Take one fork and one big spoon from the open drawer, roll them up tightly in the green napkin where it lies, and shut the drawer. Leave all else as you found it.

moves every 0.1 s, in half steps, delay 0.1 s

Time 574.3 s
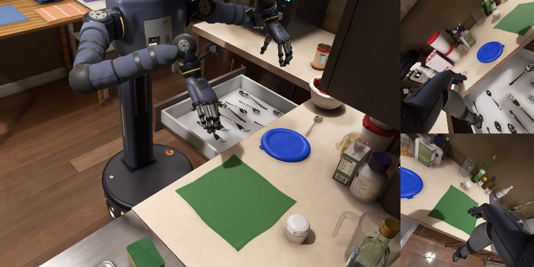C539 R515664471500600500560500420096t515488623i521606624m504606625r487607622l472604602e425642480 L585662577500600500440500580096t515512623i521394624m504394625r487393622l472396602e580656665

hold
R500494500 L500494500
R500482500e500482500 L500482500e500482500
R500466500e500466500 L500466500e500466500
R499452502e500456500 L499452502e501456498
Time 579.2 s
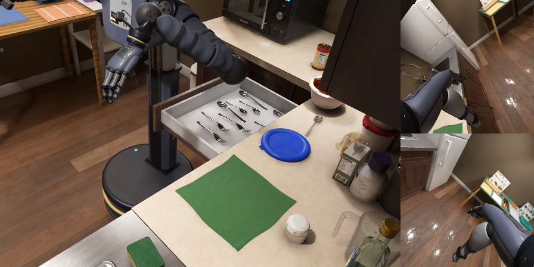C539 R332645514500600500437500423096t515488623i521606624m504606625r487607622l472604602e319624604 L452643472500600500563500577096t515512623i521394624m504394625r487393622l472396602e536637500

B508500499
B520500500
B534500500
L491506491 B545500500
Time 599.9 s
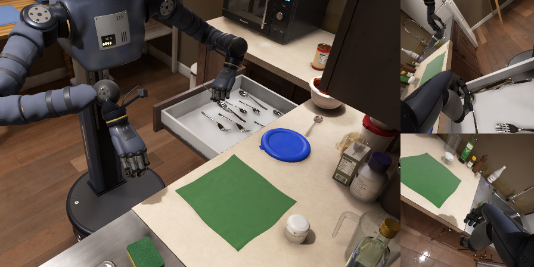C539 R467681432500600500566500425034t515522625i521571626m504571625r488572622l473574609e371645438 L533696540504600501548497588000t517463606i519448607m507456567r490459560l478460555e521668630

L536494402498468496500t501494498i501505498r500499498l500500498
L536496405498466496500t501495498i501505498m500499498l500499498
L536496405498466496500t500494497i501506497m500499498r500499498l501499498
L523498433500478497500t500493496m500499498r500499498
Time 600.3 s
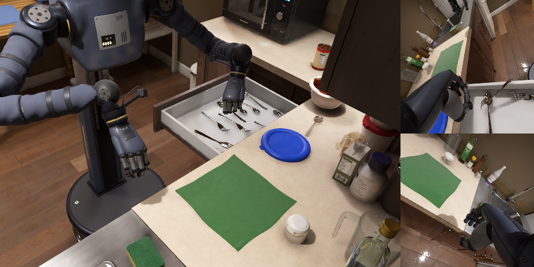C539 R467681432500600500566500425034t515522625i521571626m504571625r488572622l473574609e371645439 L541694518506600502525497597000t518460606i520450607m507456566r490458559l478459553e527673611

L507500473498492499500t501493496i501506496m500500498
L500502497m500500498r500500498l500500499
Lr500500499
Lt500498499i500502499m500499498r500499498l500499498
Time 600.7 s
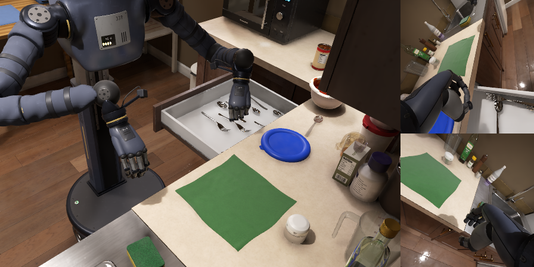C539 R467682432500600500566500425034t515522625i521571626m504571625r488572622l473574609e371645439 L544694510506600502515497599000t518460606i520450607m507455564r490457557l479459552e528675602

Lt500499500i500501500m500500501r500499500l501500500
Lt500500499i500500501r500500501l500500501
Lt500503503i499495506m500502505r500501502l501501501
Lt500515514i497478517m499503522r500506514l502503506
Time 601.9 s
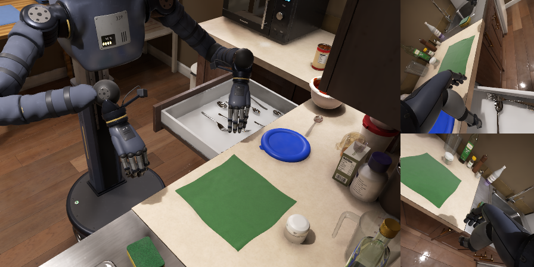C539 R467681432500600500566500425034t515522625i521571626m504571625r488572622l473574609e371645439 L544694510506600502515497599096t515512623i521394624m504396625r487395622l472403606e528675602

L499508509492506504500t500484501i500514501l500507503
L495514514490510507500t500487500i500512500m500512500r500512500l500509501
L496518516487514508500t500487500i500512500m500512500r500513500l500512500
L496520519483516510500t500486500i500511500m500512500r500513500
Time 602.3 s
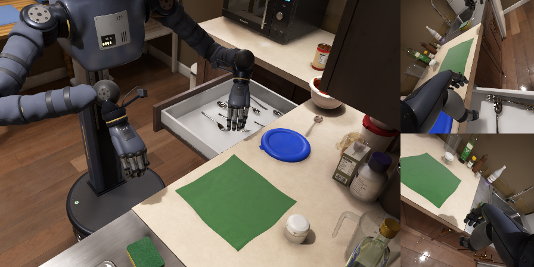C539 R467681432500600500566500425034t515522625i521571626m504571625r488572622l473574609e371645439 L543695511503600497519503598070t515495624i521410626m504409625r487407621l472413610e526676606

L493520520482516512500t500488500i500512500m500512500r500512500l500509499
L493522520483516510500t500490500i500512500m500512500r500512500l500511500
L496524519483516510500t500491500i500512500m500512500r500512500l500507500
L495522521483518513500t500491500i500512500m500512500r500512500l500505500
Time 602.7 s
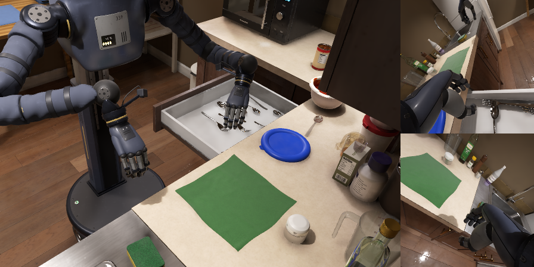C539 R467681432500600500566500425034t515522625i521571626m504571625r488572622l473574609e371645439 L542700515494598484530517594040t515480624i521425625m504425625r487423621l472429609e522677613

L493522520483518513500t500499500i500501500m500501500r500507500l501500500
L494524518482516512500t500495499i500503499m500502499r500506500l500503500
L494524518483516510500t500496500i500504500m500504500l500502500
L493522520483518510500t500496500i500505500m500505500
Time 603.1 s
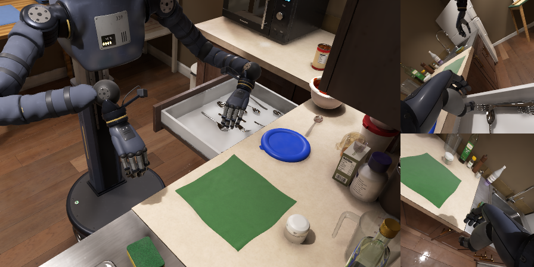C539 R467681432500600500566500425034t515522625i521571626m504571625r488572622l473574609e371645439 L540705519482594472540533586026t515473624i521433625m504432625r487435621l473433609e517680615

L493522520482518512500t500501500i500499500m501500500
L494524518483516513500t500493498i500503499m500502499
L494524518485516511500t500499500i500501500m500501500
L493526517483518510500t500494499i500505500m500503500
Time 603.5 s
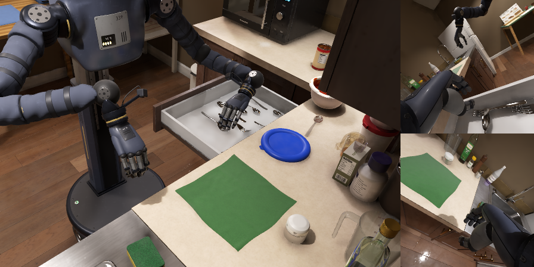C539 R467681432500600500566500425034t515522625i521571626m504571625r488572622l473574609e371645439 L538710523469587462548549573015t515467623i521437625m504437625r487437621l472435609e514683614

L493528517483518510500t501491498i500506499m500503500
L493534517485516511500t500502501i500499500m500500501
L492540514485516511500m500499500
L487548511485516511500i500496501
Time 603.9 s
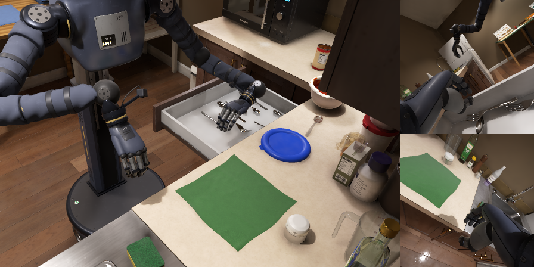C539 R467681432500600500566500425034t515522625i521571626m504571625r488572622l473574609e371645439 L536716526458579456551561561007t516462623i521442625m504439625r487437621l472435609e513685610

L485558507486516509500
L486562499491510506500
L486558492496504502500
L489546492
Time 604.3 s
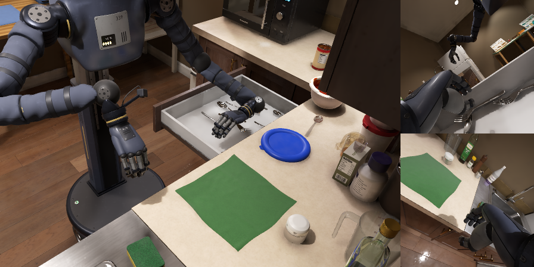C539 R467681432500600500566500425034t515522625i521571626m504571625r488572622l473574609e371645439 L533728528448571452552570548016t515468625i521438625m504438625r487437621l472435609e513687602

L492532494
L495518496
hold
hold
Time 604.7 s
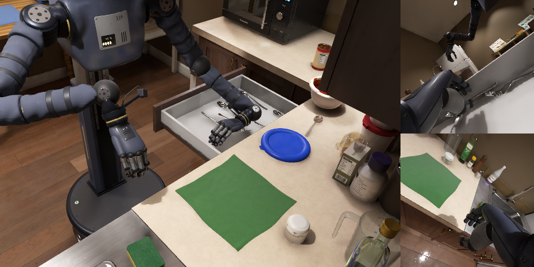C539 R467681432500600500566500425034t515522625i521571626m504571625r488572622l473574609e371645439 L531735526448571453552571547016t515468625i521438625m504438625r487437621l472435609e513688597

L502498501500500500500
hold
L500500500
L492510494
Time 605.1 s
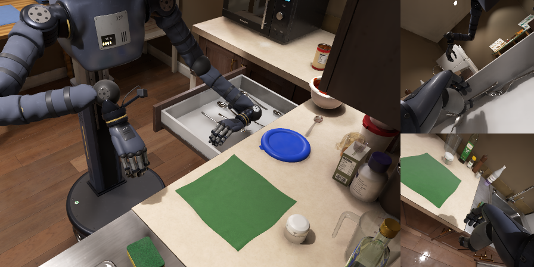C539 R467681432500600500566500425034t515522625i521571626m504571625r488572622l473574609e371645439 L531735526448571453552571547016t515468625i521438625m504438625r487437621l472435609e513688597

L482520487
L480522483
L483522486
L489514492
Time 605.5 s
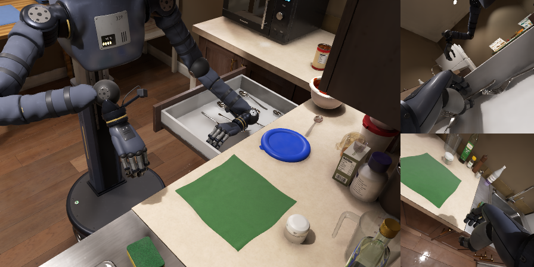C539 R467681432500600500566500425034t515522625i521571626m504571625r488572622l473574609e371645439 L528739523447571453552571547016t515468625i521438625m504438625r487437621l472435609e512689595

hold
hold
hold
Lt500494500i500505500m500504500r500505500l500505500
hold
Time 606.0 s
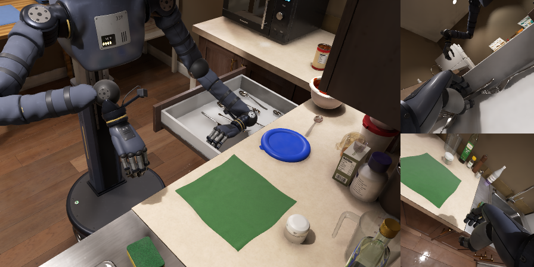C539 R467681432500600500566500425034t515522625i521571626m504571625r488572622l473574609e371645439 L527740523448571453553571547016t515468625i521438626m504438625r487437621l472435609e511689594

Lt500494500i500506500m500505500r500505500l500505500
Lt500495500i500506500m500505500r500505500l500505500
Lt500495500i500501500m500505500r500505500l500505500
Lt500496499i500503499m500500499r500505500l501506500
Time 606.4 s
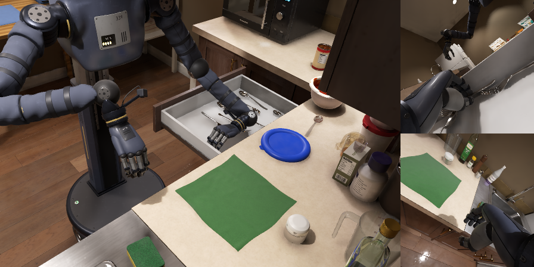C539 R467681432500600500566500425034t515522625i521571626m504571625r488572622l473574609e371645439 L527740523448571453552571547004t515463625i521444626m504443626r487444622l472442609e511689594

Lt501489495i500506497m500502498
Lt502482492i499511496m500504497r501503499
Lt502480492i499511496r501504498
Lt502483493i499511496m501504498r501505498
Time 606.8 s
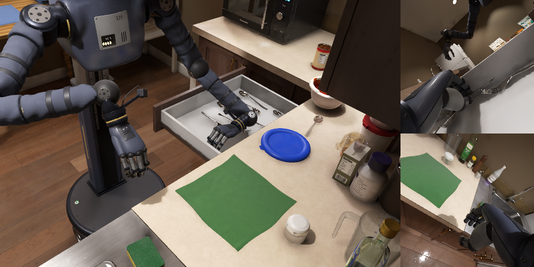C539 R467681432500600500566500425034t515522625i521571626m504571625r488572622l473574609e371645439 L527740523448571453553571547000t515458623i521444625m504444624r487446622l473447609e511689594

Li499513495
Lt501486494m500504498
hold
Lm500504499e509496504
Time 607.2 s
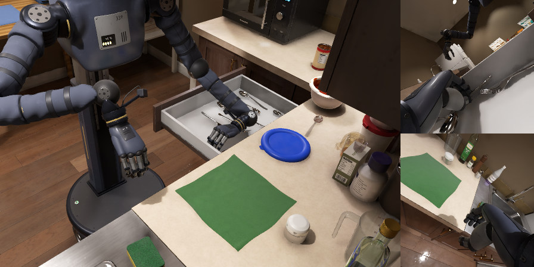C539 R467681432500600500566500425034t515522625i521571626m504571625r488572622l473574609e371645439 L527740523448571453553571547000t515458623i521444626m504445624r487447622l473447609e511689594

Le517488510
L503500500500500500500e524484515
Le527482514
L500500500e525480513
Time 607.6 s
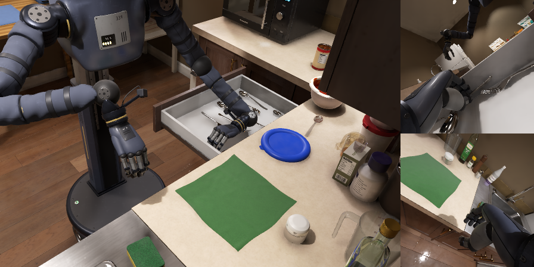C539 R467682432500600500566500425034t515522625i521571626m504571625r488572622l473574609e371645439 L527741523447571453553571547000t515458623i521444626m504445625r487447622l473447609e514687596

Le525480510
Le525480510
Le526480509
Le525480506
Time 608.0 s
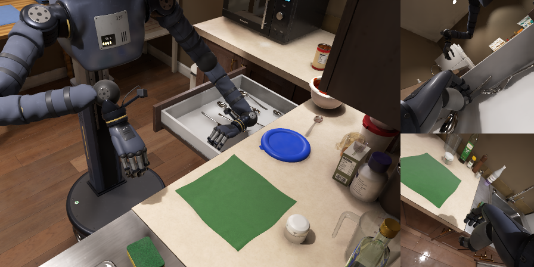C539 R467681432500600500566500425034t515522625i521571626m504571625r488572622l473574609e371645439 L527741523448571453553571547000t515458623i521444626m504445625r487447622l473447609e520682599

L500492503e523478509
L503470507e517478527
L505446511e515476548
L505420514500496500500e514466569
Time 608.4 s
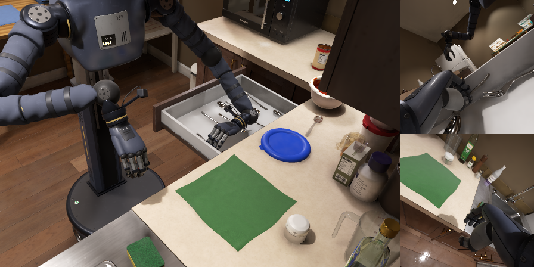C539 R467681432500600500566500425034t515522625i521571626m504571625r488572622l473574609e371645439 L527736524448571453553571547000t515458623i520444626m504445625r488449621l473447609e525678602

L503402512500490500500e513454581
L498394506500484500500e508450582
L495396496500480500500e498458575
L498398482500476497500e488470561
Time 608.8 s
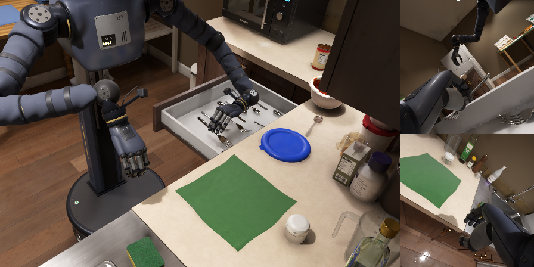C539 R467681432500600500566500425034t515522625i521571626m504571625r488572622l473574609e371645439 L528715525453572449549570553000t515458623i520444626m504445625r488450621l473447609e528668619

L506408467500470497500e490478545
L516430450500466497500e499484522
L525452434500464497500t501487495e504496498
L532470422500462497500e508506479
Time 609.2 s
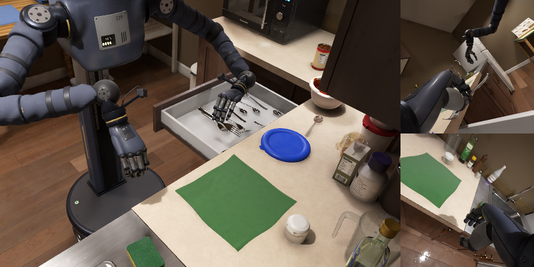C539 R467681432500600500566500425034t515522625i521571626m504571625r488572622l473574609e371645438 L531697516468573440537568563000t515458623i520444626m504445625r488450621l473447609e527662629

L534484416500462497500e512512467
L533488413501462496500
L530492413501462496500
L524494416501466496500e532488449
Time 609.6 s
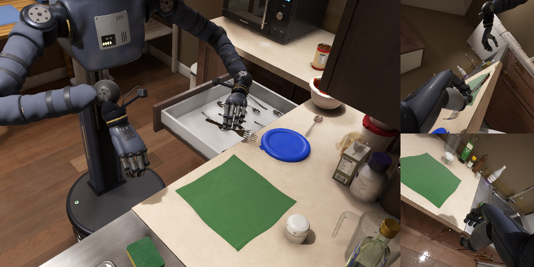C539 R467681432500600500566500425034t515522625i521571626m504571625r488572622l473574609e371645439 L539693497488574434519567572000t515458623i520444626m504445625r488450621l473447609e530664622

L516496420501468496500e545466444
L510498431501472496500e554448443
L502500442500478497500e552440441
L502500450500480497500e542444439
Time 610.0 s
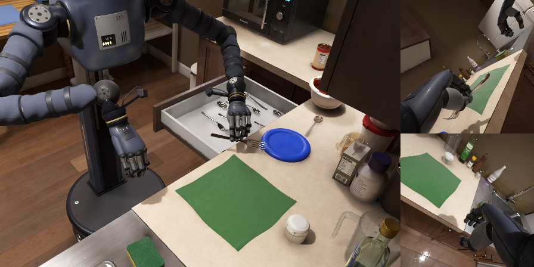C539 R467682432500600500566500425034t515522625i521571626m504571625r488572622l473574609e371645439 L542692481504574433503567574000t515458623i520444626m504445625r488450621l473447609e539657610

L503502451501480496500e531458433
L494504429501474496500e521474412
L486508406504466495500e509492385
L476510396504464495500e492508371
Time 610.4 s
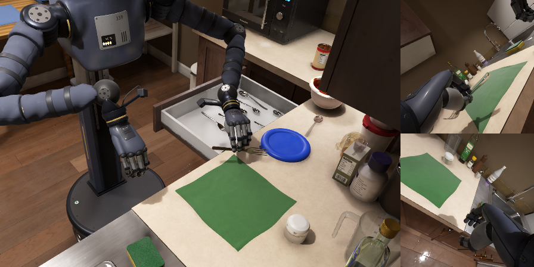C539 R467681432500600500566500425034t515522625i521571626m504571625r488572622l473574609e371645439 L543693467517574435491567574000t515458623i520444626m504445625r488450621l473447609e546649594

L469512396504464495500e474520368
L466510397504466495500
L467508402502468494500
L473506421501472496500
